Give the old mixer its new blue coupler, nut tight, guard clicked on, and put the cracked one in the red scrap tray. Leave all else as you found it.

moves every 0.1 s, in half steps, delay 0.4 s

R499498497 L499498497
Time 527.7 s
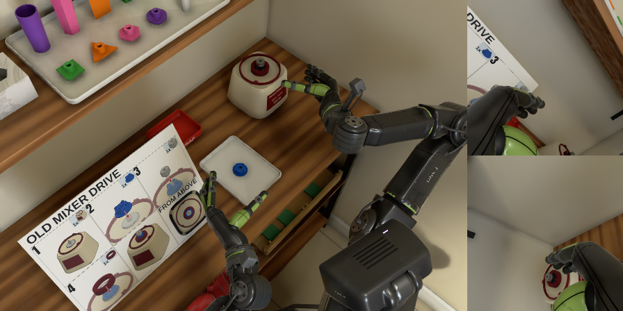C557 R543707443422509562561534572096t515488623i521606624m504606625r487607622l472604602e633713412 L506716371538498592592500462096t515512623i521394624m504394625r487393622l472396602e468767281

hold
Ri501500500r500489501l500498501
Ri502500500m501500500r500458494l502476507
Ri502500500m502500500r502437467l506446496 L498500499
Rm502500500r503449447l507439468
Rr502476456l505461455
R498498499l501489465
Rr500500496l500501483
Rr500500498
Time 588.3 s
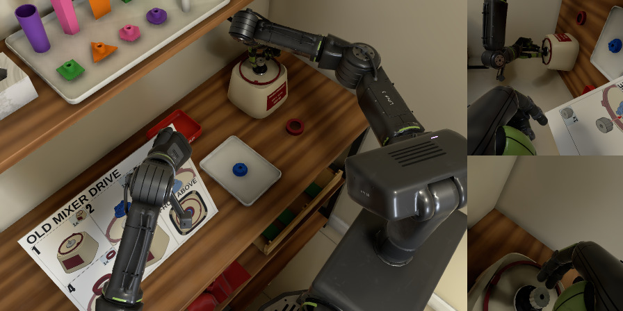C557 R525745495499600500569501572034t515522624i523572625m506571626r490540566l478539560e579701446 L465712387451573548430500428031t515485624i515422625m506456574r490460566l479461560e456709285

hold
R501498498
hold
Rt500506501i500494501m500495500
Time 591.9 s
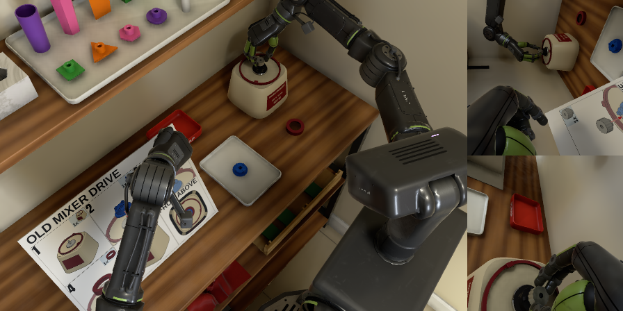C557 R525745495500600499405500469017t515530625i524563626m506562625r490543556l478542550e596704449 L465712388451573548430500428031t515485624i515422625m506456574r490460566l479461560e456709284

R501498496499584502500t500495499i500505499r500498506l500499504e535486496
R499498496497584501500i500502500r500499505l501498506
R499498497497584501500r500497504l501499503
R501500498498586499500t500501500r500498503l500500502
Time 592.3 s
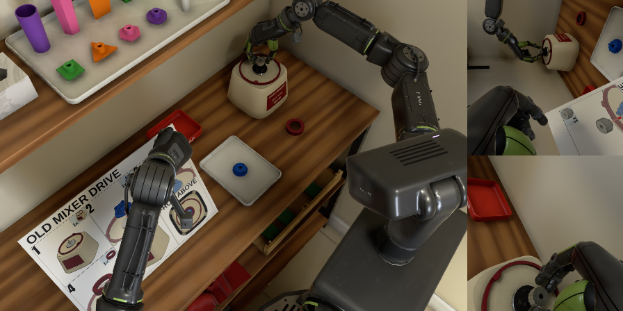C557 R525745494500600500402500522026t515526625i524568626m506566625r490543556l478542551e609705449 L465711387451573548430500428031t515485624i515422625m506456574r490460566l479461560e456709284

R501498496498594499500r500499503l500500502
R501496496498604499500r500500502
R501498498498608499500r500500502
R501498498499610497500r500500502l501500501e399492499 Le499502502
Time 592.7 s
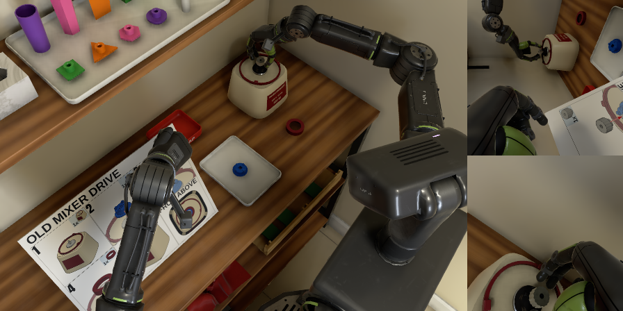C557 R525745494500600499435500576034t515522624i524572626m506571625r490540562l478540556e614702449 L465712387451573548430500428031t515485624i515422625m506456574r490460566l479461560e456709284

R501500496499610497500r500501501
R502496494499606497500r500501501
R502498494496598499500l500499501
R502500494496588499500
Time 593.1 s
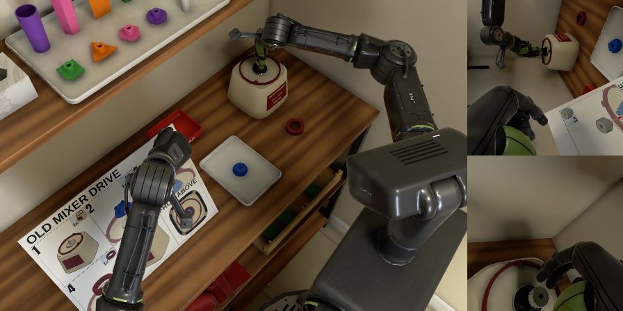C557 R525745495499600499508501600033t515523624i524571626m506571625r490539565l478540558e601702449 L465712387451573548430500428031t515485624i515422626m506456574r490460566l479461560e456709284

R502500494499562497500
R502500494501526498500
R504498495500506500500
hold
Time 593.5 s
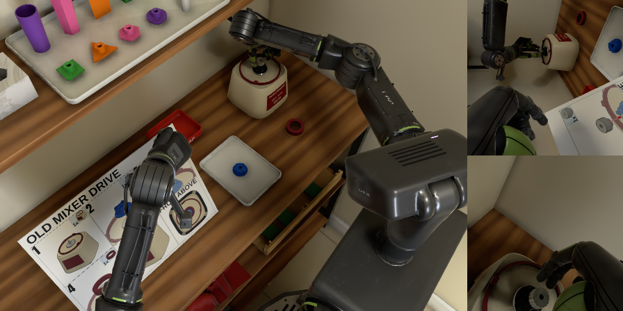C557 R525745495499600500575501566033t515523624i524571626m506571625r490540566l479540559e579701446 L465712387451573548430500428031t515485624i515422625m506456574r490460566l479461560e456709285

hold
hold
hold
R501500498
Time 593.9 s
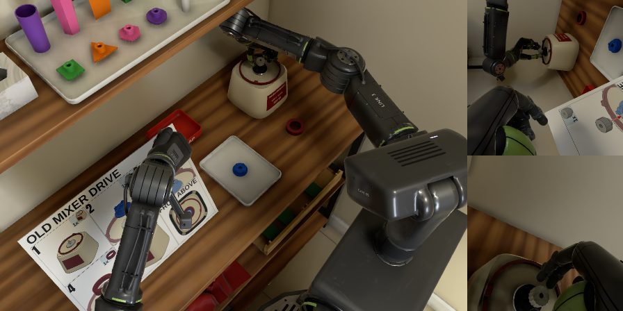C557 R525745494500600500587500550033t515523624i524571626m506571625r490540566l478539559e570701443 L465712387451573548430500428031t515485624i515422625m506456574r490460566l479461560e456709285

hold
hold
Ri500498499
R501498496500498500500t500509500i500494499m500491500
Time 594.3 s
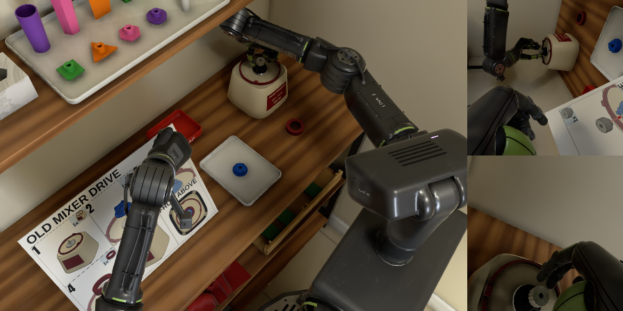C557 R525745494500600500587500550033t515523624i524571626m506571625r490540566l478539559e570701443 L465712387451573548430500428031t515485624i515422626m506456574r490460566l479461560e456709285

R501498496500496500500i500495500
R501496496500494500500t500504500m500496500
R503496499500494500500t500498500i500496500m500497500e504492499
R503498499500492500500t500499500i500499500m501500500
R503496497500484500500t500507499i500498499m500497499r500500499
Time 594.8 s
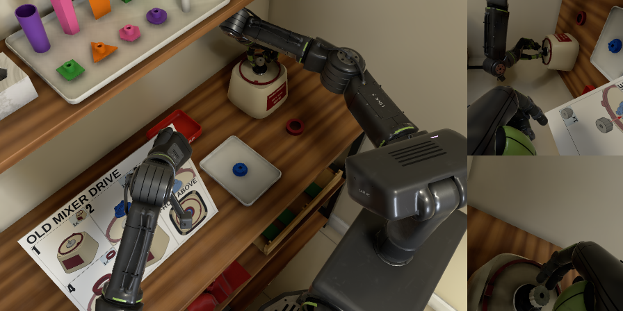C557 R525745494500600500586500551025t515527624i524568625m506567625r490540566l478539559e570701443 L465712387451573548430500428031t515485624i515422626m506456574r490460566l479461560e456709285

R503496499502452501500t501513497i499496499m500494498r500500497l501500497
R501496498502420501500
R503496499502402501500r500500497
R503496499501396503500t500511497i500496499r500500497l501501498e602498516
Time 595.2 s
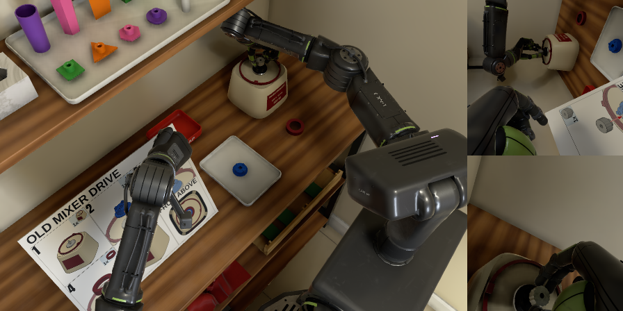C557 R525745494500600499583500556021t515528624i524564625m506563625r490540566l478539559e572700443 L465712387451573548430500428031t515485624i515422625m506456574r490460566l479461560e456709285

R503496499501394503500t500513496m500493497l501501498
R500496500502394501500t500515495i499495498r500500497l500500498
R500496500502396501500r500500497l500500498
R501494498502396501500l500500498
